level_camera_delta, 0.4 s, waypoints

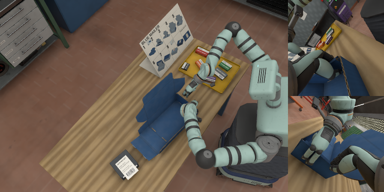R 131 1316 720, -24 97 -6, -79 -23 -57, 0, tips 13 31 105, 17 43 106, 4 43 106. L 162 1381 656, -8 99 6, -47 2 -88, 5, tips 13 -32 103, 18 -47 103, 4 -51 105. Base. Camera 1423, -9 87 48, 99 10 0

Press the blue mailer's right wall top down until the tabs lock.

R491505493505498497500t501513496i499492497m500496498 L500501500500500500495t506481492i499511495m500512494 B500500500
